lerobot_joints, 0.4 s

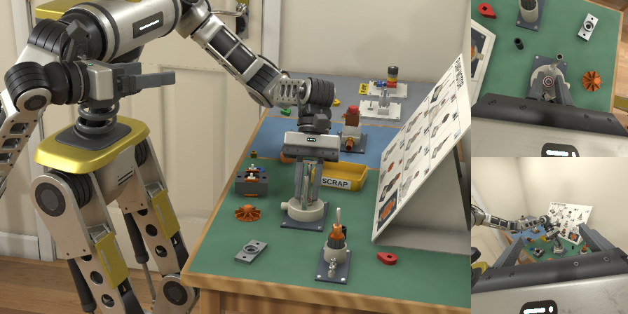R joints -12 42 59 130 -50 79 -40, 295 -292 349, 51 86 -7, 85 -50 14, 110. L joints 45 13 -48 86 -122 77 -27, 493 -40 51, 14 -56 -82, -97 -24 0, 23. Torso joints 427. Base. Camera 944 -1324 753, -39 82 -42, 90 43 1
{"right_j1.pos": -12.3, "right_j2.pos": 42.4, "right_j3.pos": 59.1, "right_j4.pos": 129.8, "right_j5.pos": -50.1, "right_j6.pos": 78.8, "right_j7.pos": -40.3, "right_grip.pos": 100, "left_j1.pos": 45.4, "left_j2.pos": 12.9, "left_j3.pos": -47.8, "left_j4.pos": 86.2, "left_j5.pos": -122.1, "left_j6.pos": 77.0, "left_j7.pos": -27.4, "left_grip.pos": 21, "t1.pos": 427.2, "forward.pos": 0.0, "left.pos": 0.0, "turn_left.pos": 0.0}

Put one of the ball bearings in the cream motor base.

{"right_j1.pos": -12.3, "right_j2.pos": 42.4, "right_j3.pos": 59.1, "right_j4.pos": 129.8, "right_j5.pos": -50.0, "right_j6.pos": 78.8, "right_j7.pos": -40.3, "right_grip.pos": 100, "left_j1.pos": 45.6, "left_j2.pos": 12.9, "left_j3.pos": -47.8, "left_j4.pos": 86.4, "left_j5.pos": -122.0, "left_j6.pos": 77.3, "left_j7.pos": -27.2, "left_grip.pos": 28, "t1.pos": 427.1, "forward.pos": -0.2, "left.pos": 0.0, "turn_left.pos": 0.0}
